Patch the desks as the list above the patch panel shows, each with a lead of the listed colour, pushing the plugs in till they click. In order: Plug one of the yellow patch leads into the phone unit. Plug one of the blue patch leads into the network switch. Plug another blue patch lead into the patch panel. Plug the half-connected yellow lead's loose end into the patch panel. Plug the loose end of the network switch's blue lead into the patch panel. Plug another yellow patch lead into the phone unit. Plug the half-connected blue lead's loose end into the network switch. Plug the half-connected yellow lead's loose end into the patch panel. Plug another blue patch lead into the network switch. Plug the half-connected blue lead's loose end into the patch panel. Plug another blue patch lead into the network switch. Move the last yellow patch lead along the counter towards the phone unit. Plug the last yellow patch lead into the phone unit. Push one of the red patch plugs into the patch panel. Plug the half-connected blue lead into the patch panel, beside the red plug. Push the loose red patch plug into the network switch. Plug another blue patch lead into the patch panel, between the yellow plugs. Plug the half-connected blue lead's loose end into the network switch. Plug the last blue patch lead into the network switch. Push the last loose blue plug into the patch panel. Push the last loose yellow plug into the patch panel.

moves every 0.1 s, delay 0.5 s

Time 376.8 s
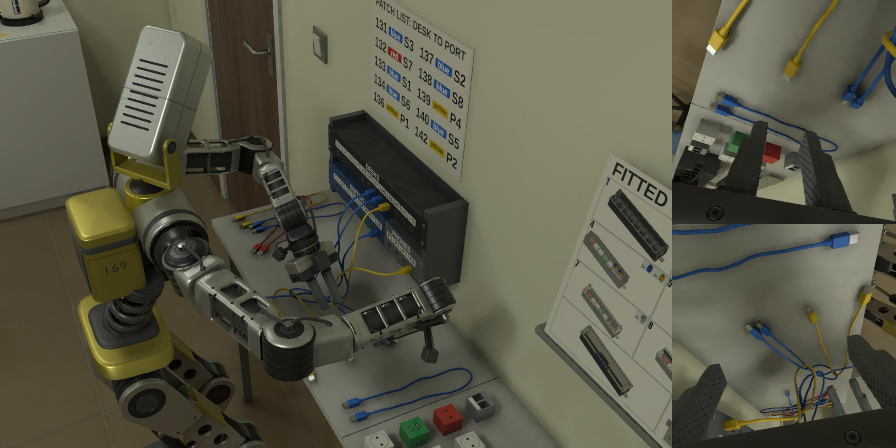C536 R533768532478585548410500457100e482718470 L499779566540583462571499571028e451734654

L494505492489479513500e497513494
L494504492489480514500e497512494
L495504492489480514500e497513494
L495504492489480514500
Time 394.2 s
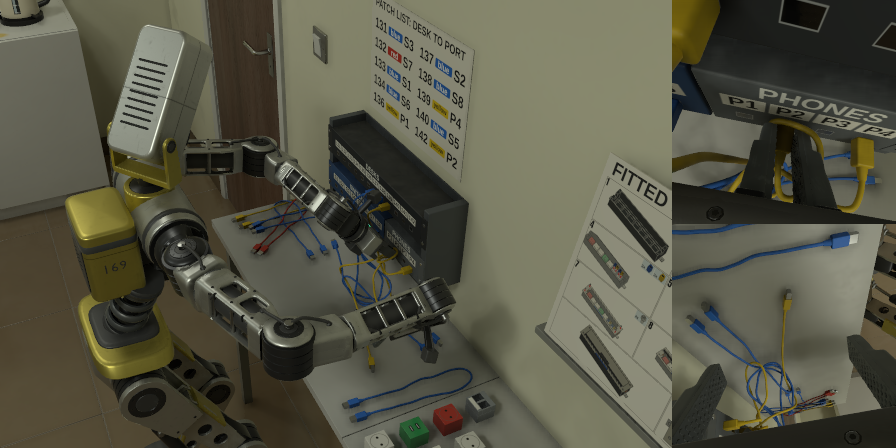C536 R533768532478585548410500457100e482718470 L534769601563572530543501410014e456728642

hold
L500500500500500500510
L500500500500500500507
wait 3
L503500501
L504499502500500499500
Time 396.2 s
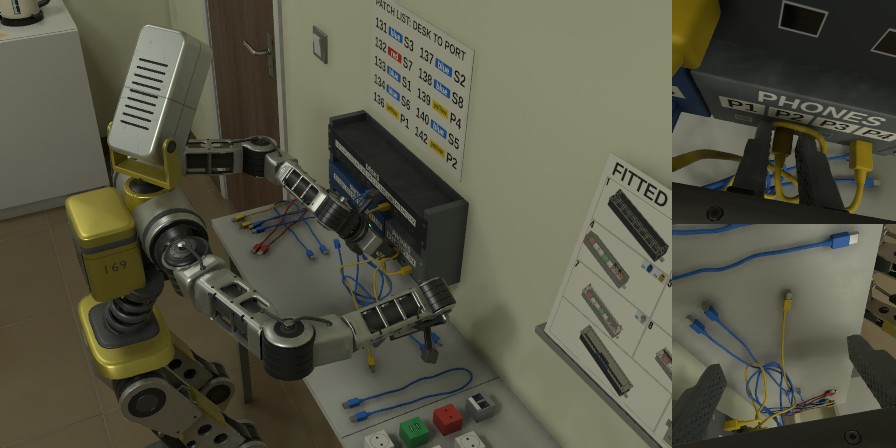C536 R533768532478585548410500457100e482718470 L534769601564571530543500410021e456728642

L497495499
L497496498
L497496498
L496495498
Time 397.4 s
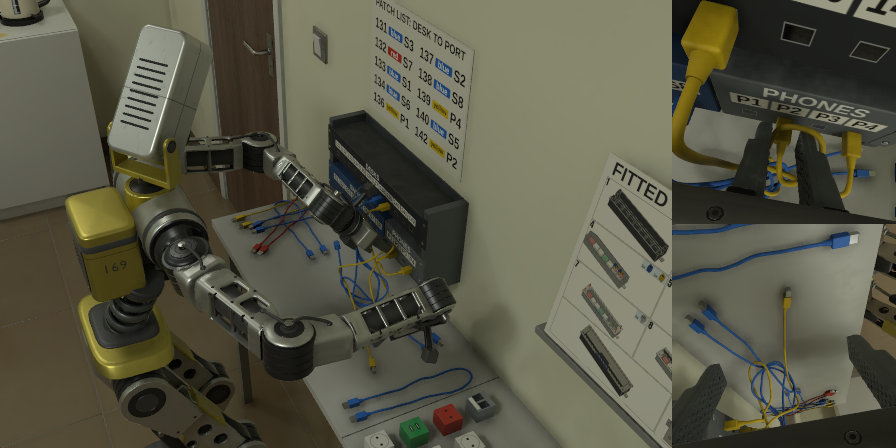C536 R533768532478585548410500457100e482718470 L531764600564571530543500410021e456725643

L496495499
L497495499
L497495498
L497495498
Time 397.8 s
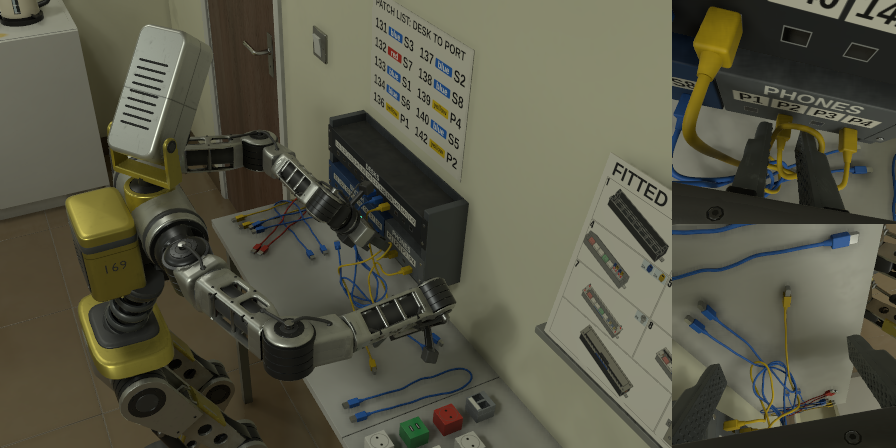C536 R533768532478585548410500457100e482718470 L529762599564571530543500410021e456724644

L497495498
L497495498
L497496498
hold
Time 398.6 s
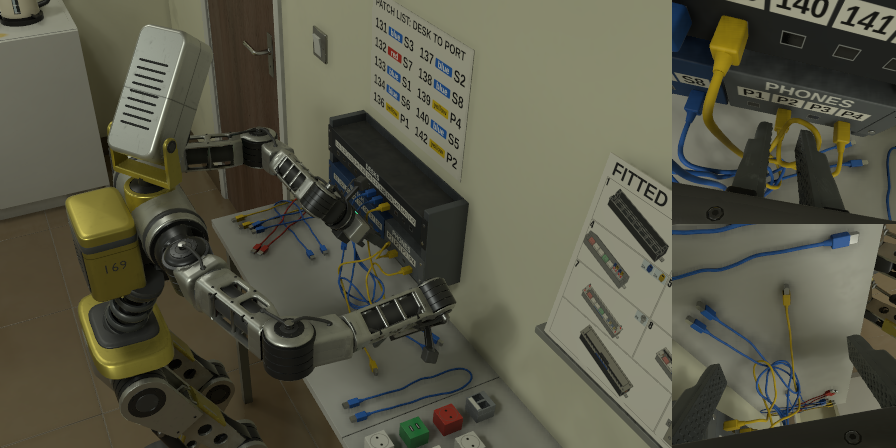C536 R533768532478585548410500457100e482718470 L526758598564571530543500410021e456722644

hold
hold
hold
hold
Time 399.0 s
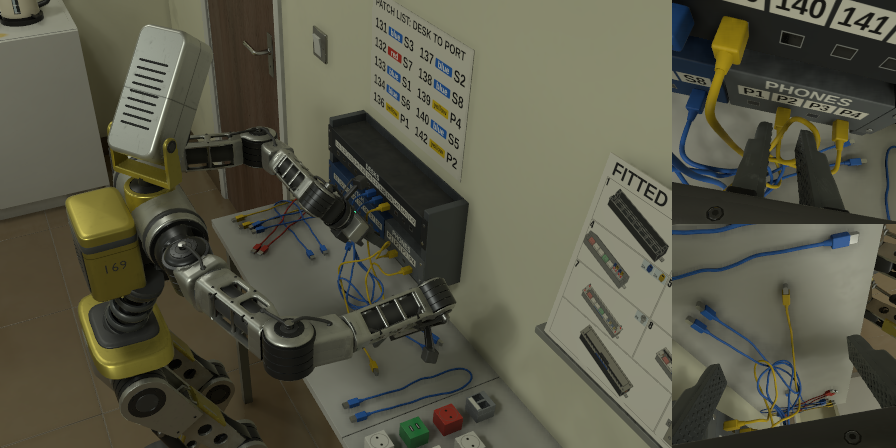C536 R533768532478585548410500457100e482718470 L526758598564571530543500410021e456722644

hold
hold
hold
hold
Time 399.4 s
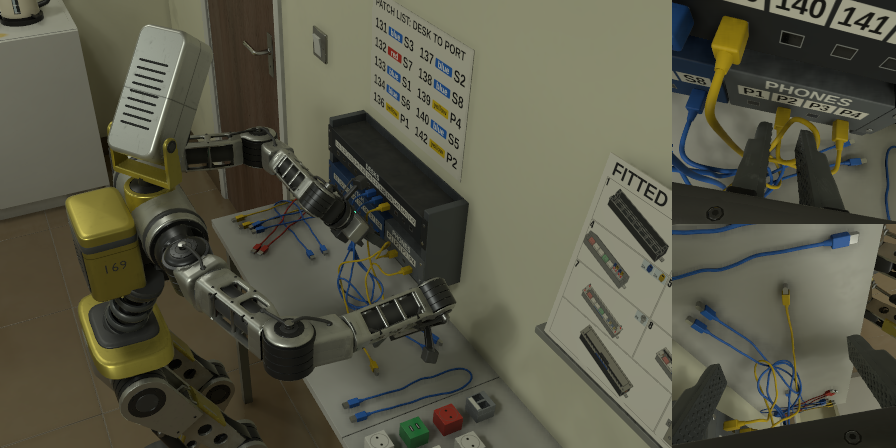C536 R533768532478585548410500457100e482718470 L526758598564571530543500410021e456722644

hold
hold
hold
hold
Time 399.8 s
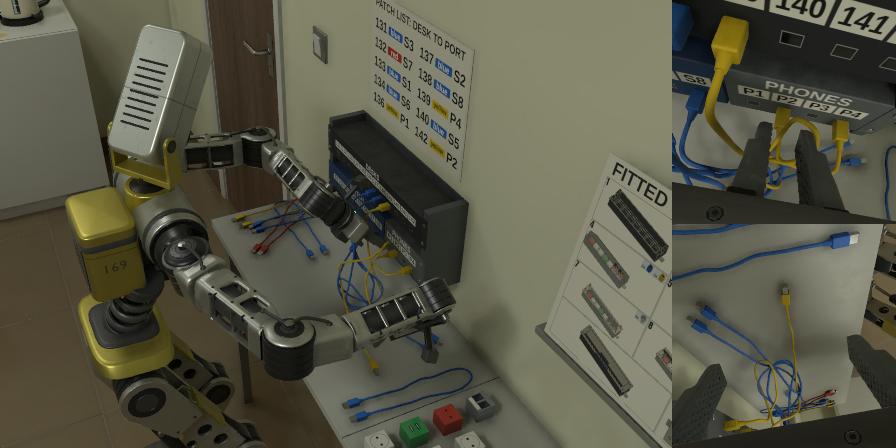C536 R533768532478585548410500457100e482718470 L526758598564571530543500410021e456722644

hold
L495496499500501500503
L490493498
L483492497
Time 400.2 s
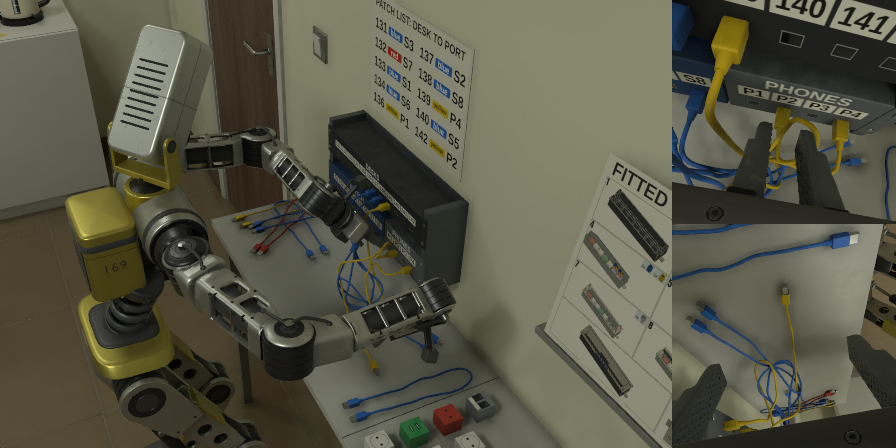C536 R533768532478585548410500457100e482718470 L526758598564571530543500410021e456722644

L478494497
L474496499
L474498500
L478500500
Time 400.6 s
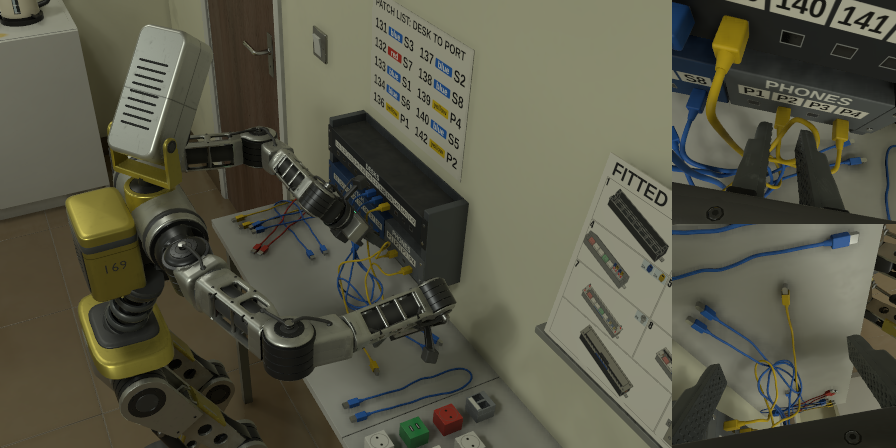C536 R533769532478585548410500457100e482718470 L525757597564571530542500409024e456722644

L484501500
L492501500
hold
hold
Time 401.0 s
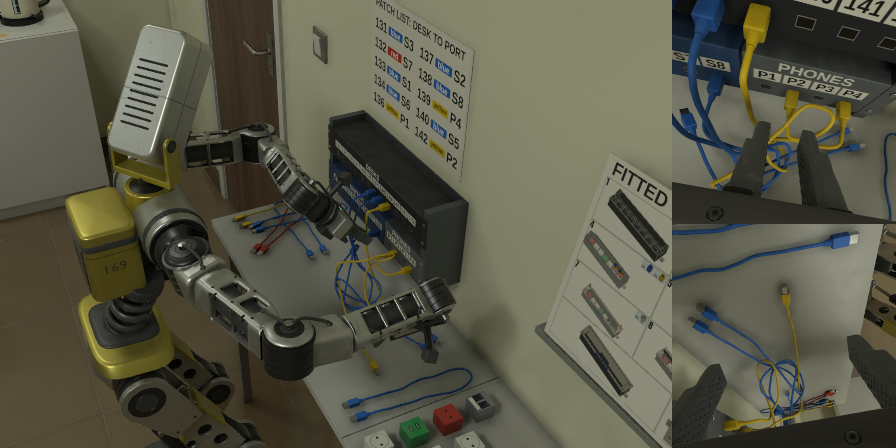C536 R533768532478585548410500457100e482718470 L516754596564571530542500409024e455721647

hold
L499500500
L498500503499498499504
L497499508495496496500
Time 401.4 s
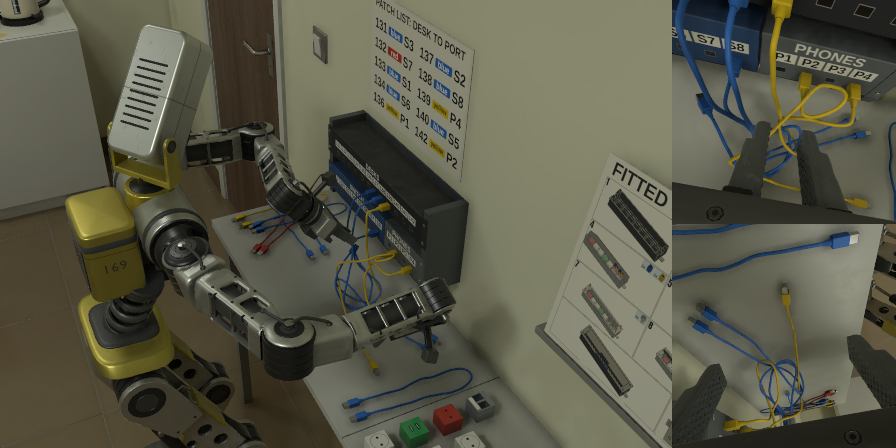C536 R533768532478585548410500457100e482718470 L509754596564571530542500409024e454721649

L495499514491493493500
L492498520487490490500
L490498525484488487500
L489498528483487486500
L489500529482486485500
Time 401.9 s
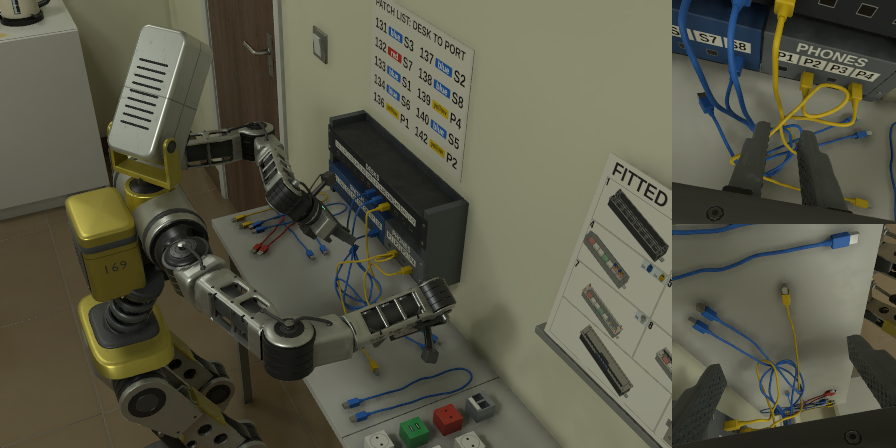C536 R533768532478585548410500457100e482718470 L509754597564571530543499410028e454722650

L490504527481485485500
L491510524481486485500
L493517521482486485500
L494522518482485486500
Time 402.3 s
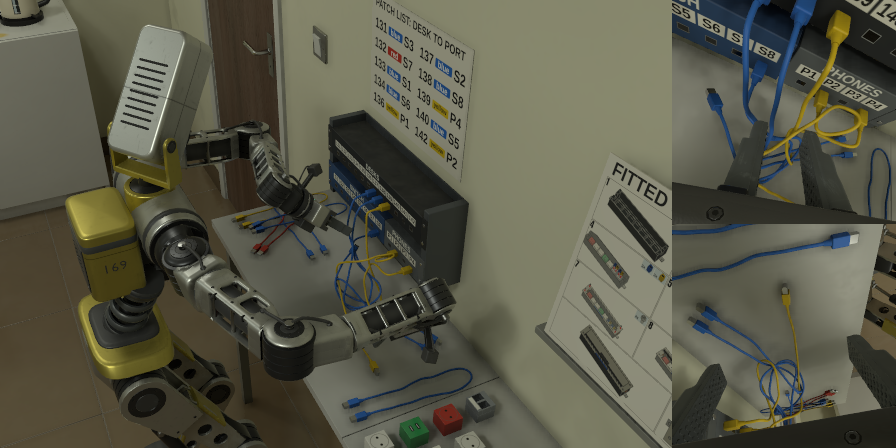C536 R533768532478585548410500457100e482718470 L506754605570566527553477419028e449726660

L495526515481485486500
L496528513482487486500
L499529511484488487500
L503527509488491490524
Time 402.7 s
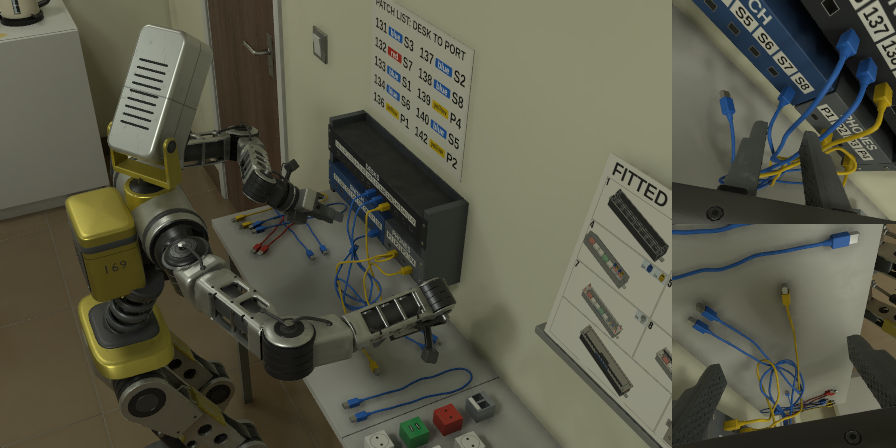C536 R533768532478585548410500457100e482718470 L501755617579556525559444442028e440736672

L507526506492494493500
L509522504495496496500
L509516501
L507510500
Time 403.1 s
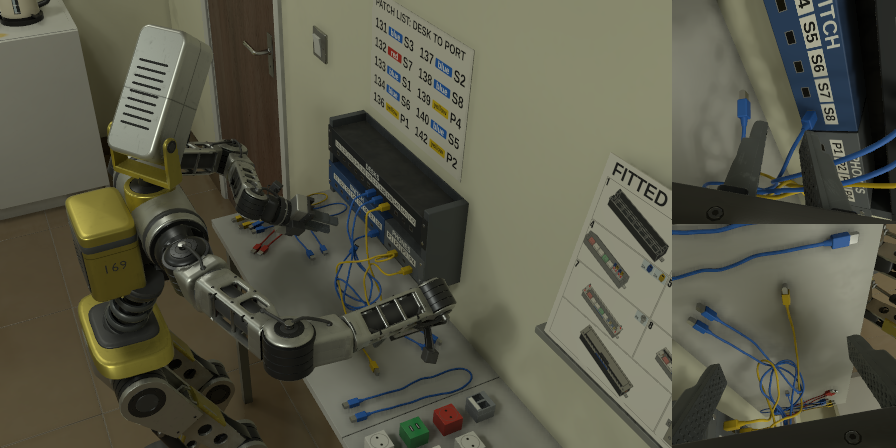C536 R533768532478585548410500457100e482718470 L499768624585545529551417477028e428753676

hold
hold
hold
L505505501497499500475
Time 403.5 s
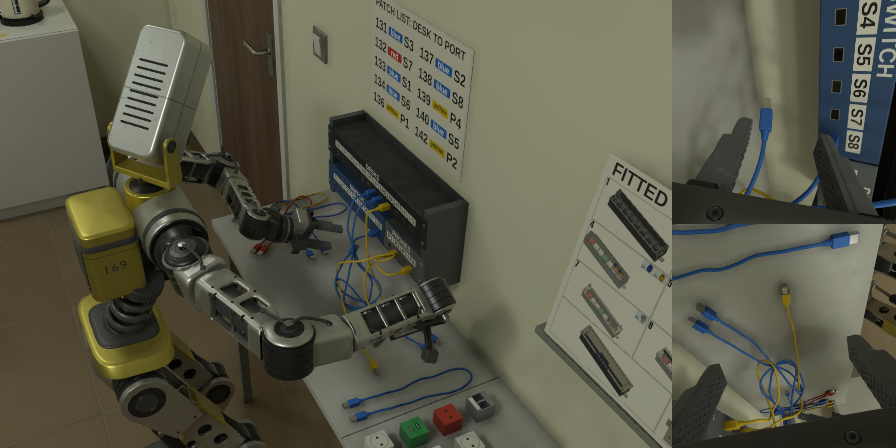C536 R533768532478585548410500457100e482718470 L502778627586540532545411491052e425758674

L510509503492499500500
L514512503490499499500e497502501
L515513503490499499500e499502499
L514511500493499499500e501503497
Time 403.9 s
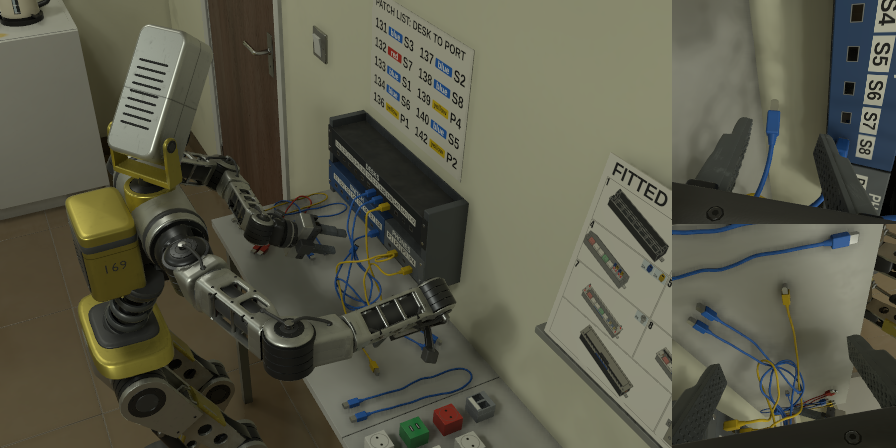C536 R533768532478585548410500457100e482718470 L503780626586540532545411491052e425759674

L512507499
L509504498
L506502498
L503501499
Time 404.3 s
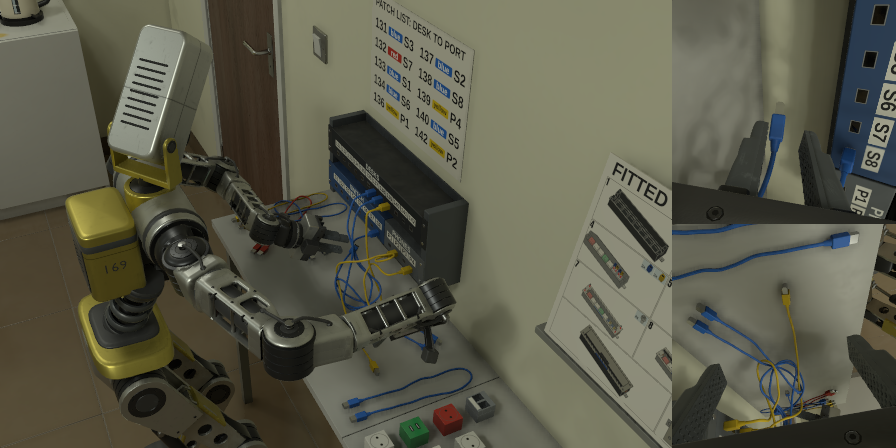C536 R533768532478585548410500457100e482718470 L507783628586542529544410500027e424760674

hold
hold
L500500500500500500473
hold
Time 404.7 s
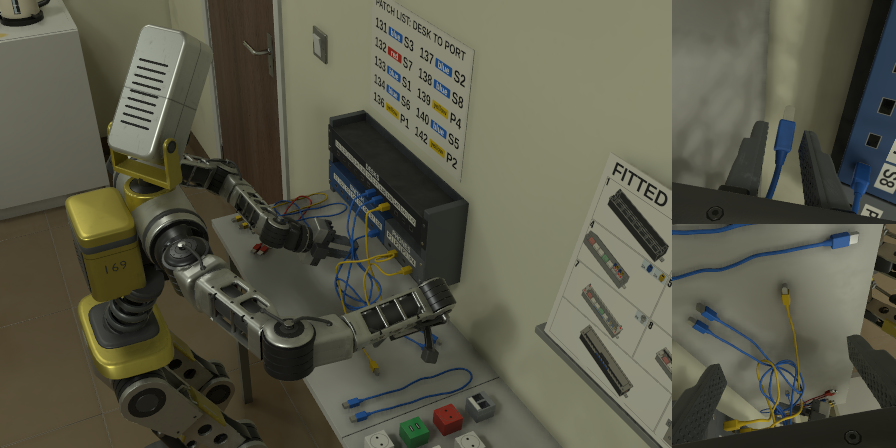C536 R533768532478585548410500457100e482718470 L512787627586543527544410506027e425761672

hold
hold
hold
hold
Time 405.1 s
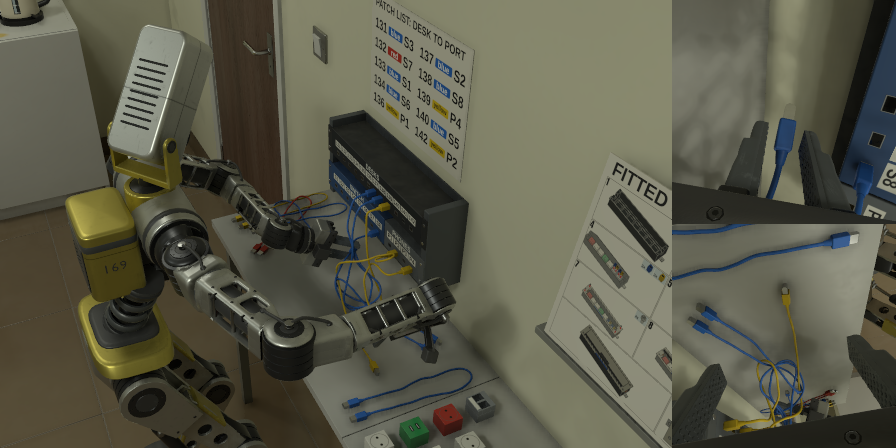C536 R533768532478585548410500457100e482718470 L513787627586543527544410505027e425761672

L493497505499501499500
L485494509499502499500
L478487513499505497500
L475479515499508495500
L473470516498512492500
L474465517498515490500
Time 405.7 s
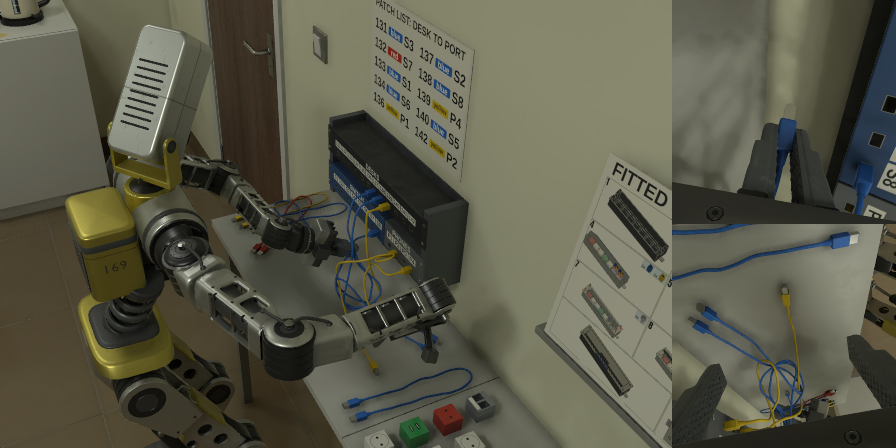C536 R533768532478585548410500457100e482718470 L513787627586543527543410506012e425761672

L477467521498517489500
L481473525497517488500
L486482532497518488500
L490491536497518489500
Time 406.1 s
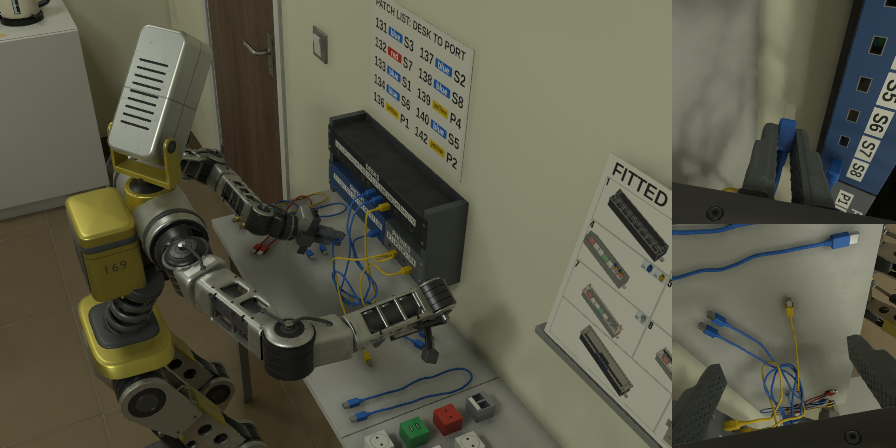C536 R533768532478585548410500457100e482718470 L503780633590539518539408503012e416758681

L494498530498513492500
L496502519499508496500
L499501513499505497500
L500500511499505496500
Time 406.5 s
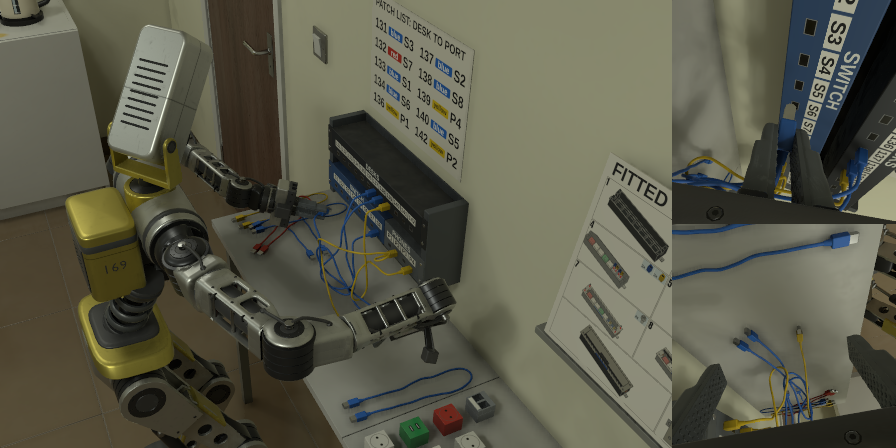C536 R533768532478585548410500457100e482718470 L494767642597523494523403499012e392746695

L499501511499505496500
L500501510500505497500
L500501513500505498500e488543474
L501503520499506497500
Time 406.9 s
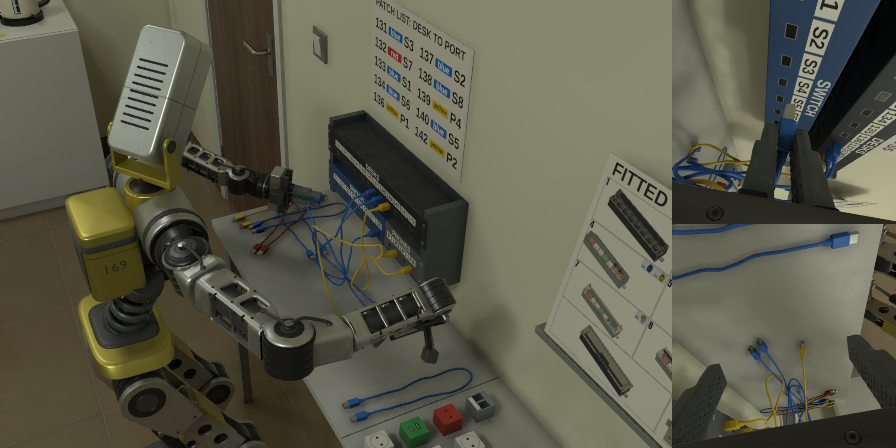C536 R533768532478585548410500457100e482718470 L491765653596513476512401498012e375743696

L503507525499507495500
L508505517499507494500
L512504506499504496500
L513504499
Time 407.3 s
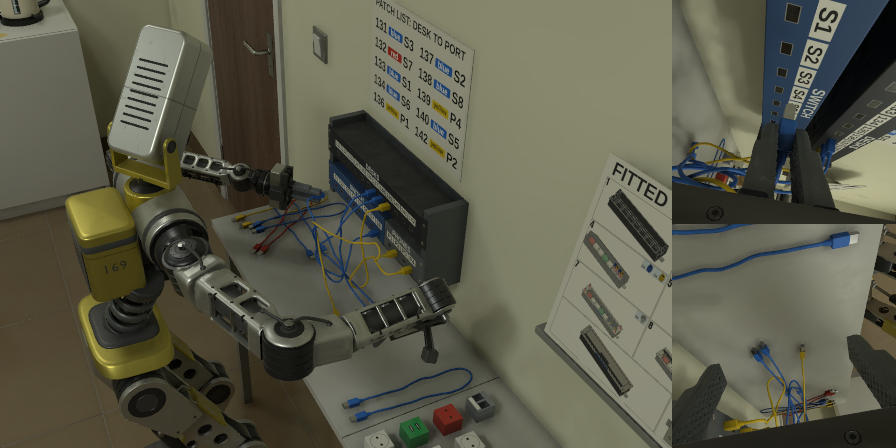C536 R533768532478585548410500457100e482718470 L491766658595508469508400498012e369753691

L511504496500501500500
L507502497
hold
hold
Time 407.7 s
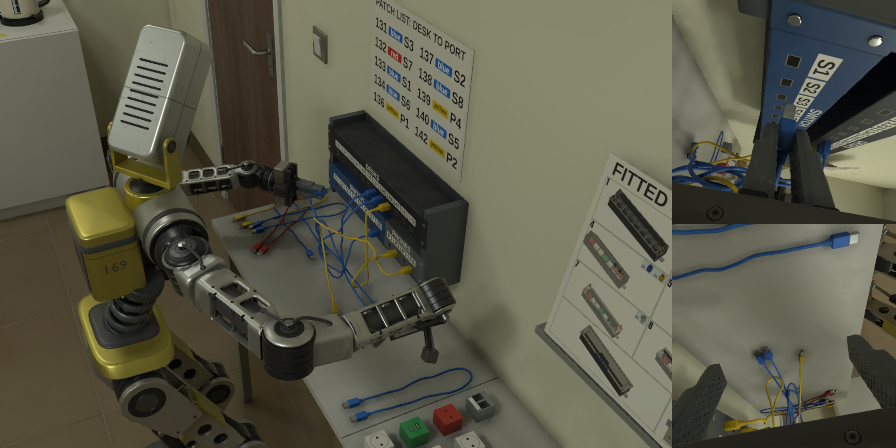C536 R533768532478585548410500457100e482718470 L493769666592502460501400500012e371772678

hold
hold
L503500502500500499500
L507500504
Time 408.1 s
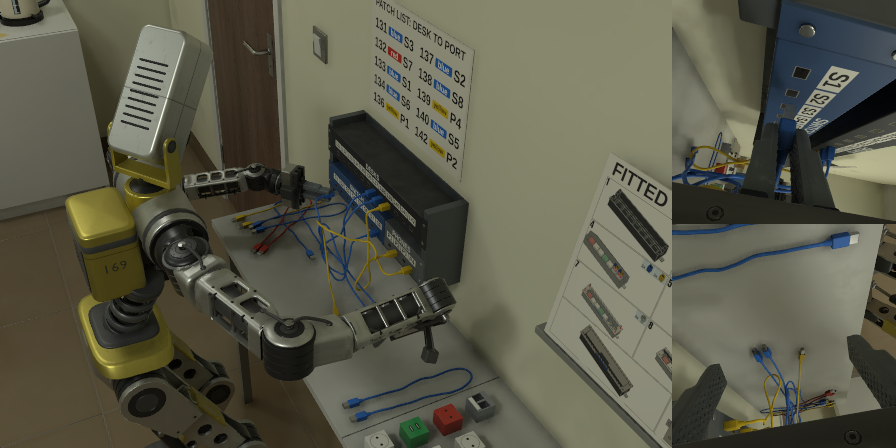C536 R533769532478585548410500457100e482718470 L497770664591501459501400500012e376774677

L508500505
L507500504
L505500503
L504500502
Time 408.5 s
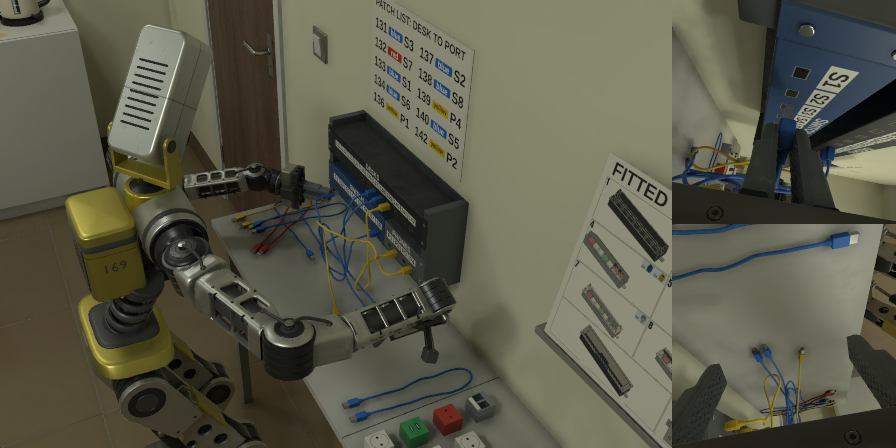C536 R533768532478585548410500457100e482718470 L498770665591501459500400500012e376774676

L503500502500499499500
hold
hold
L501499501
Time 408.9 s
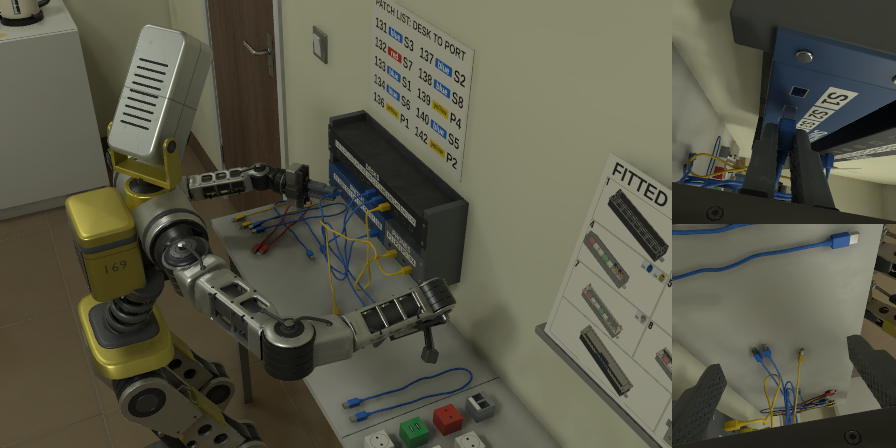C536 R533768532478585548410500457100e482718470 L500770666591500458500400500012e379775676

hold
L503499502
L506499503
L508499504
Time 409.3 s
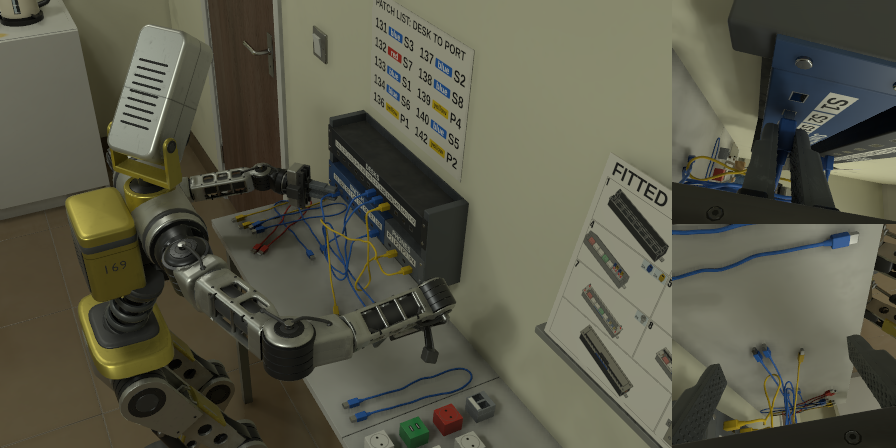C536 R533768532478585548410500457100e482718470 L501770666591500459499400500012e380775676

L510499506
L511499506
L510499505
hold
hold
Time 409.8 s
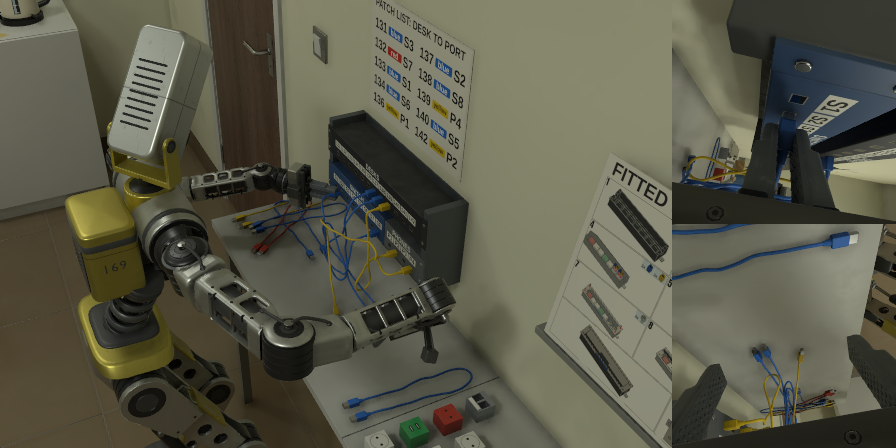C536 R532768532478585548410500457100e482718470 L502770667591500458500400500012e381775676

L506499504
L504499503
L503499502
hold
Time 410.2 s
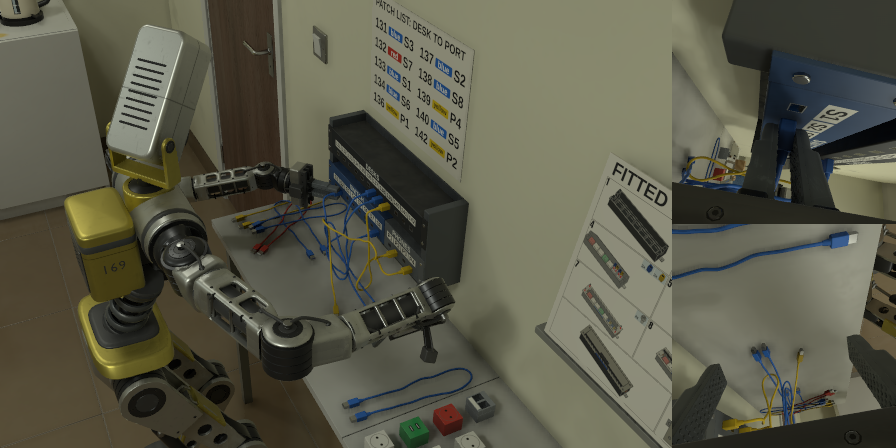C536 R532768532478585548410501457100e482718470 L503770667591500458500400500012e383775676

hold
L501500500500500500500
hold
hold
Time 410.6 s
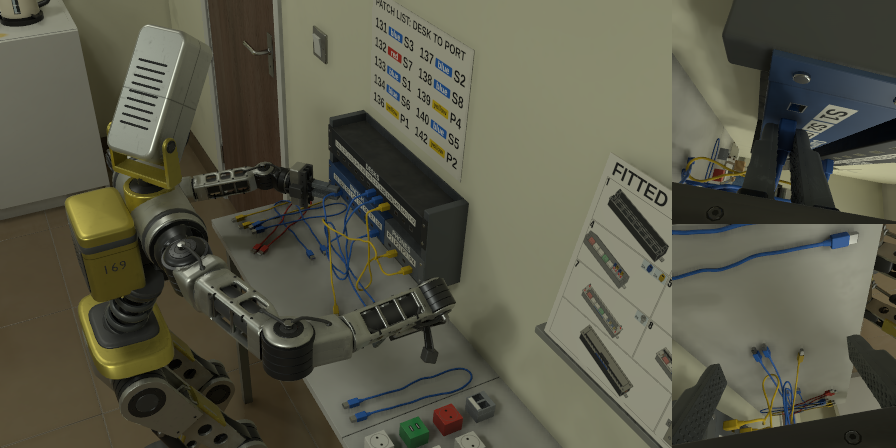C536 R533768532478585548410500457100e482718470 L503770667591500458500400500012e382775676

hold
L500500500
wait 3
R499500501500500500460 L500500500500500500510
R494500506498500499460 L500500500500500500509
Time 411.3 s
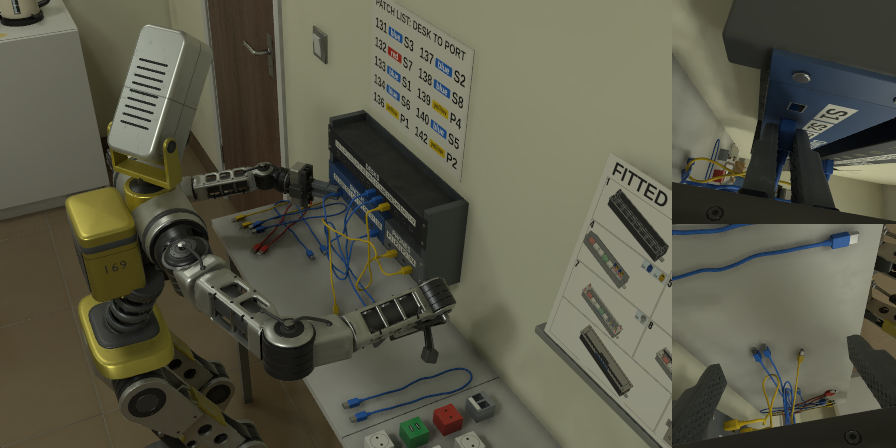C536 R533768532478585548410500457100e482718470 L503770667591500459500400500012e382775676

R488501513496501498460 L499500501
R480501520494502497464 L496500504
R474501526492503496500 L491500507500499500500
R470501531490504496500 L483500510501499502500
R468501533489504496500 L476499514503499504507
R469504535489504495500 L472499517506498508500
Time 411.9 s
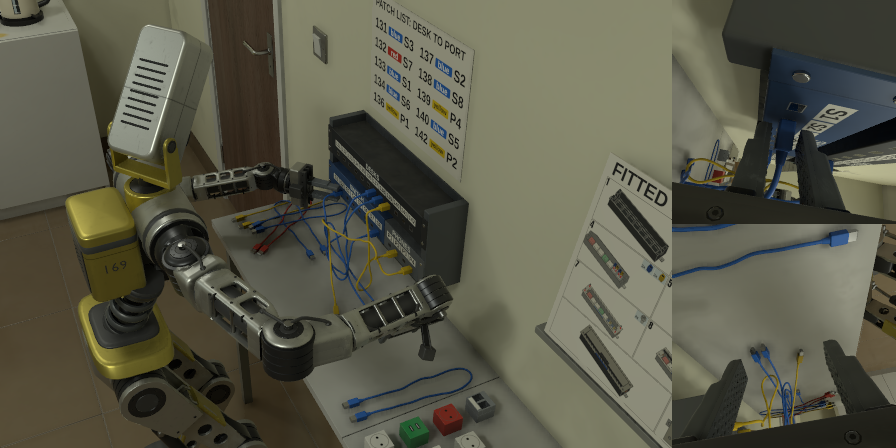C536 R531769534479586546409500457055e482718470 L503770667591500459500400500021e382775676

R471507535489504496500e521490521 L472499518509497513500
R474511536489504496500e527488530 L476498518510497518500
R478515537489504496500e531488539 L479498518509496522500
R480519538489504496500e533490549 L479498519507495525500
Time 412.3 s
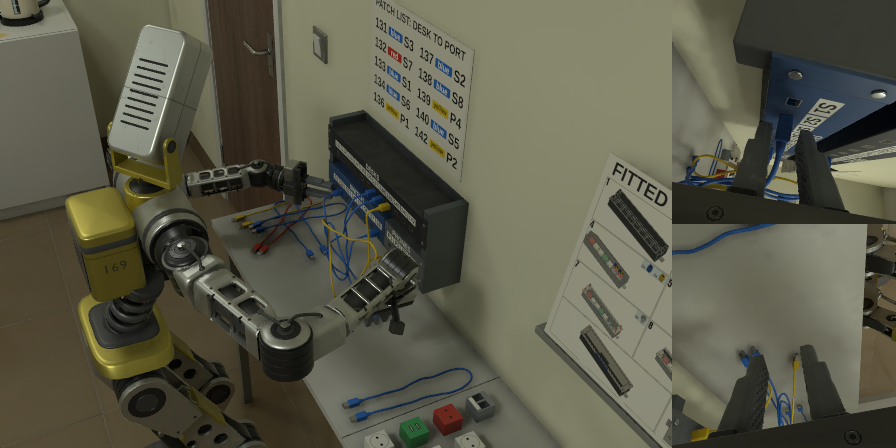C536 R518769547487593534407500463028e482717470 L496770672592503460503400498028e375772679

R481520539489504497500e532492557 L478498519504494525500
R481521539489505497500e527494562 L477499519501493525500
R482521539489505497500e522499565 L478500518499492525500
R485520538489504496500e516503566 L478501517497492525500
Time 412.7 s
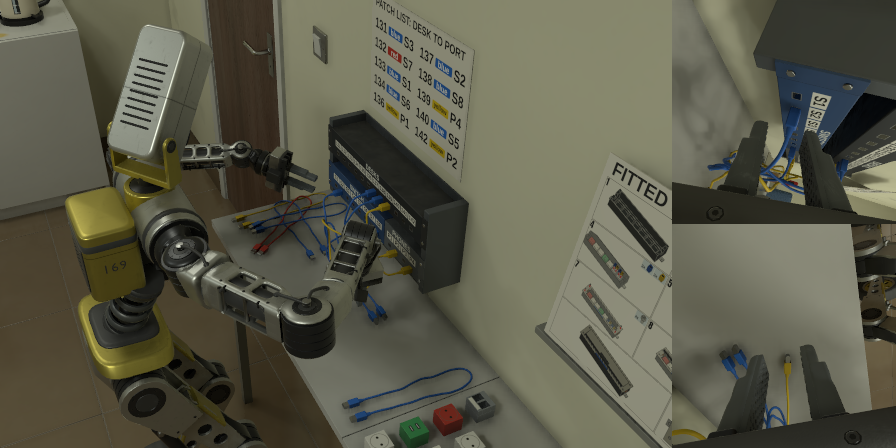C536 R507773561494598520406501467028e490714478 L486769678590527466524404487028e365757688

R490521537489504497500e509504567 L479501516495492524500
R497523535490504497500 L479502514492492523500
R504523532491503497500 L480501514491491521540
R508523525492502498500 L479501514489491521540
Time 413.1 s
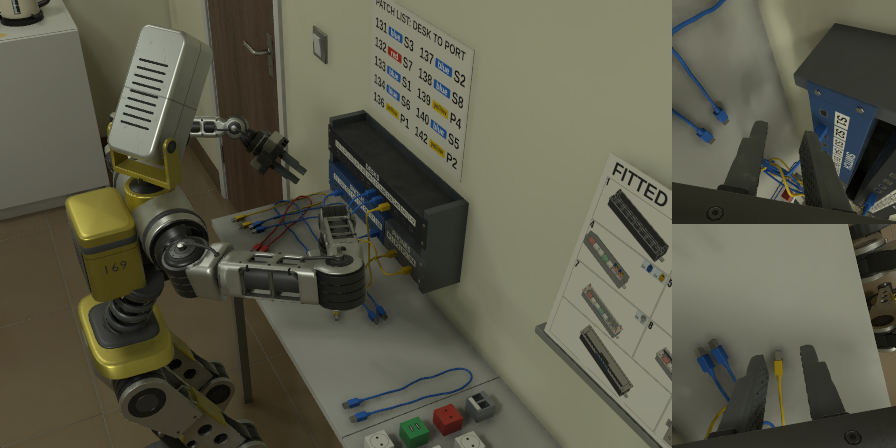C536 R498783580501600501403501474028e505710510 L475769687574563477562423487028e362734696

R509522517494502499500 L479501513487490520540
R507519510 L480500512486489519534
R503514504 L480500511485488519500
R501507501500500499500 L482499511484488517500
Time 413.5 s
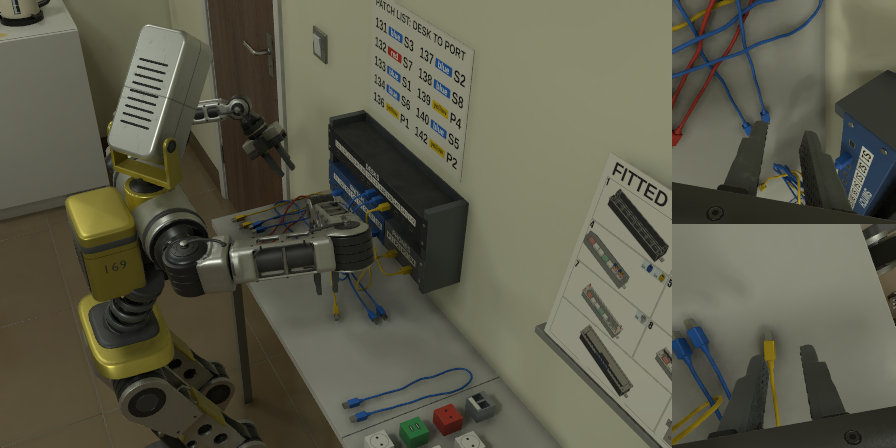C536 R496791593505599487402502479028e508712531 L467769693554581477583444501028e365734697

L484499510485489514500
R500500500500500500500 L488499508488491510500
L492500505492493507500
L496500502496496504500
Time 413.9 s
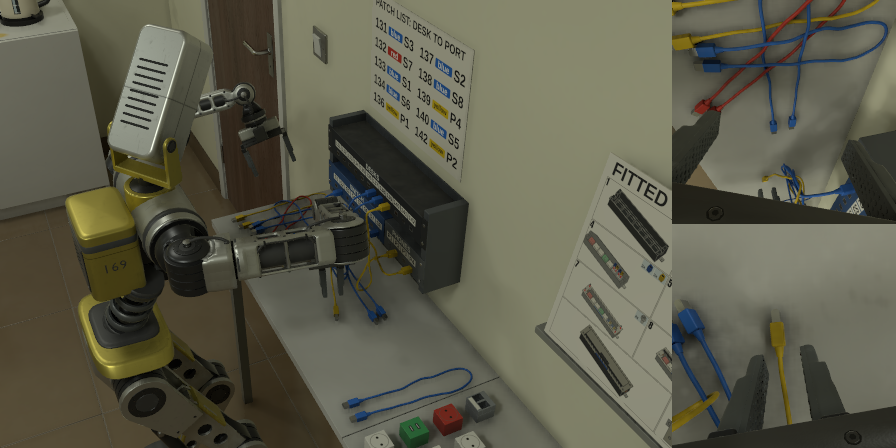C536 R499800600505598479402501481028e506719545 L458769699534588467593473524101e370735698

L498500501
hold
hold
R501499498505502501496
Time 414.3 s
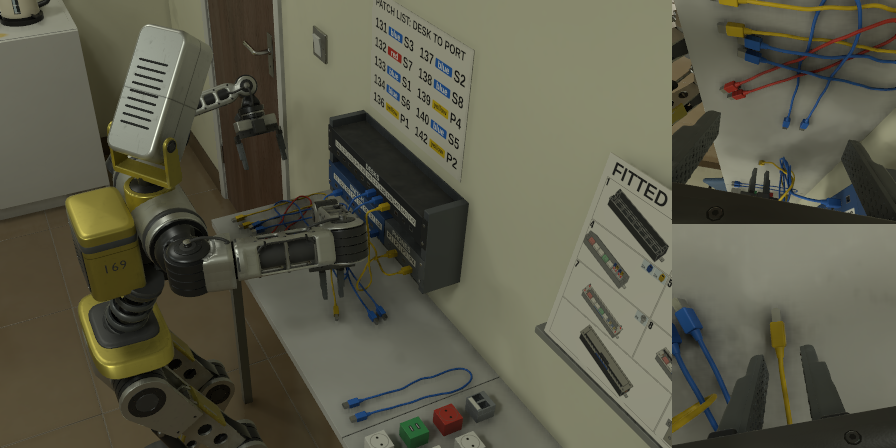C536 R499801600506598479402502481028e506720546 L452769703524585454591497541101e374735698

R503499496510504502500
R504500494513505503500
R503503493514506503500
R502510495511505502500e502506476
R502516497506502501500e501506488
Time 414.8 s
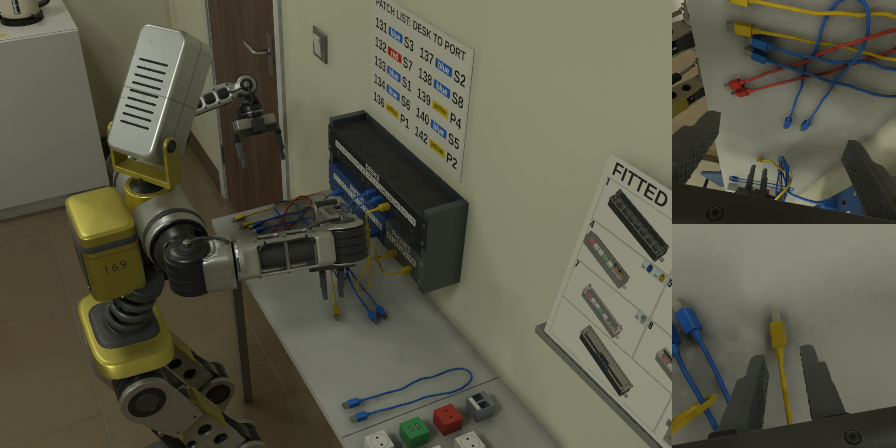C536 R499801600506598480402502481028e506720544 L451769703523585452590500543101e375735698

R501518499502501501500 Le500502500
R500515500
R500511501501500500500
R499509500
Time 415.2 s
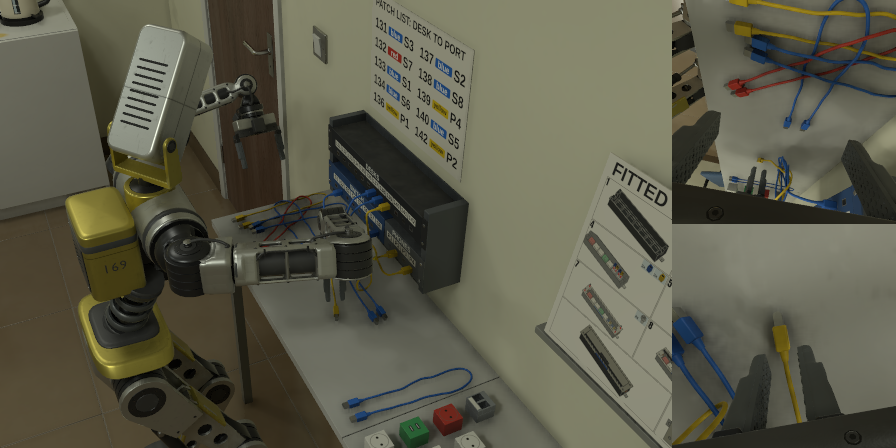C536 R500802598501600496401501489024e508721533 L451769703523585452590500543101e375735698

R500504500
hold
hold
R500500500500500500476
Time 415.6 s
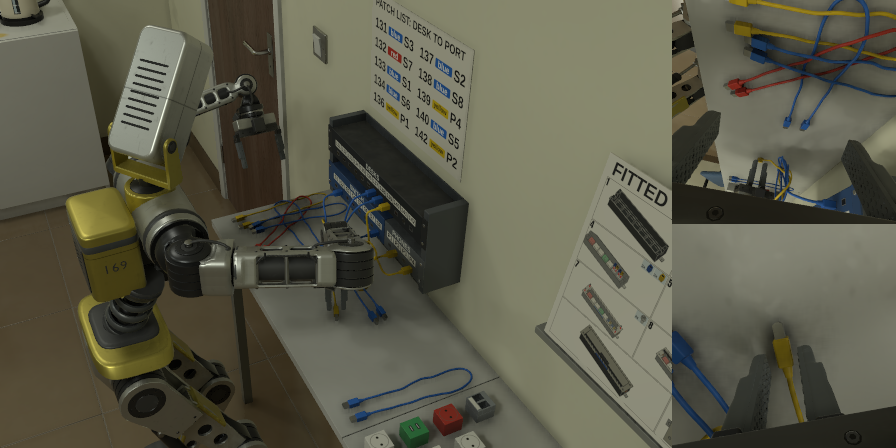C536 R501808597500600502400500491024e508723531 L451768703523585452590500543101e375735698

hold
hold
hold
hold
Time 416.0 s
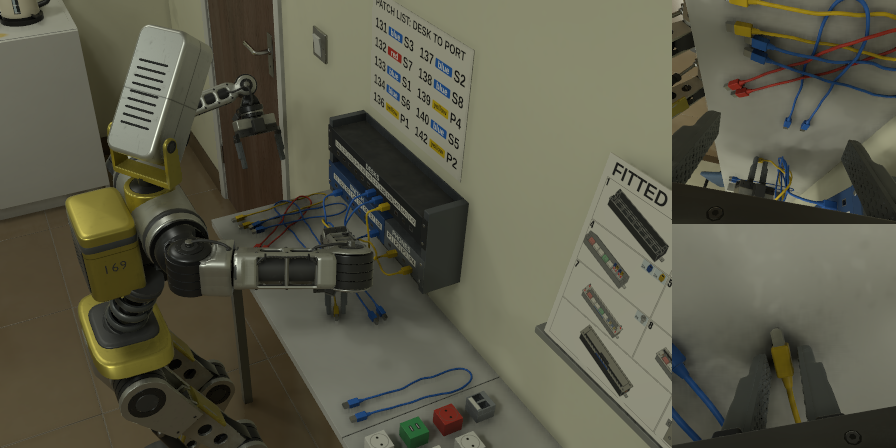C536 R501811597500600502400500491024e508725531 L451769703523585452590500543101e375736698

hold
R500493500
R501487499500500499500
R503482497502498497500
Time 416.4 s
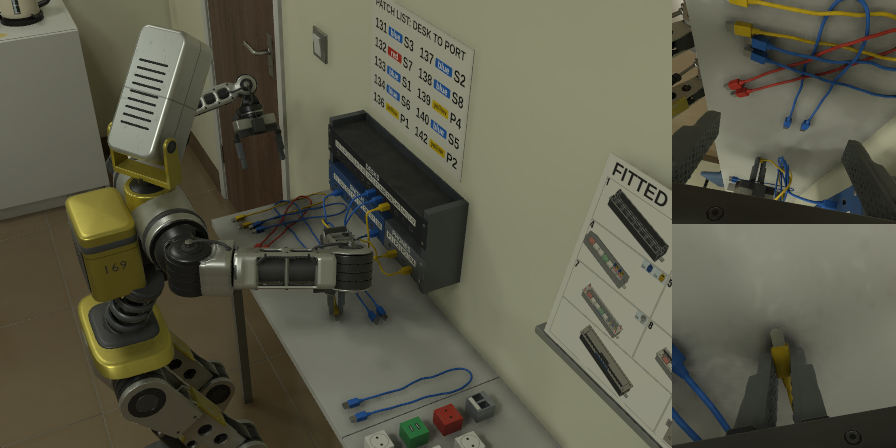C536 R501811597500600502400500491012e508725531 L451769703523585452590500543101e375736698

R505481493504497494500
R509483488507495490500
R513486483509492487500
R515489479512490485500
